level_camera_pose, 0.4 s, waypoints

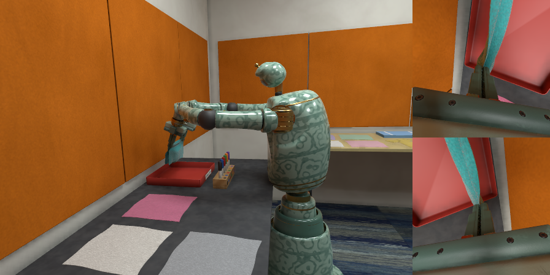R -162 285 1651, -35 93 10, -90 -37 24, 2. L -210 285 1468, -35 93 11, 89 37 -26, 2. Base. Camera 493, -1 17 99, 100 5 0
R459571663465593510410463524002 L447571617465593511589537474002 B500500500

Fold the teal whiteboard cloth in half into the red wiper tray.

R450577661452587513416450521002 L439577616452587514584550477001 B500499500
